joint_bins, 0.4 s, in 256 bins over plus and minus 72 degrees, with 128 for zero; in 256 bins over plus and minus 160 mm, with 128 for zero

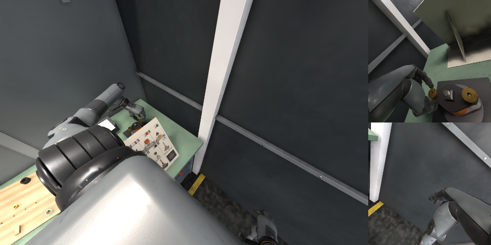R joints -47 16 -28 123 -22 -39 30, 294 -197 834, 1 1 -100, 100 0 1, 96, tips 17 -13 122, 29 106 123, 6 107 125, -18 107 121. L joints -14 60 17 66 104 -81 -96, 328 621 901, 4 -4 -100, -58 81 -5, 17, tips 17 -23 123, 26 -69 125, 6 -44 75, -13 -40 66. Torso joints 795. Base. Head 40 52. Camera 109 49 1543, 48 40 -78, 64 -77 0

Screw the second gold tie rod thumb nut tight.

128 128 128 128 128 128 128 255 128 128 128 128 128 128 128 128 128 128 128 128 106 120 138 154 121 162 170 45 128 128 128 128 128 128 128 128 128 128 128 128 128 128 128 128 128 128
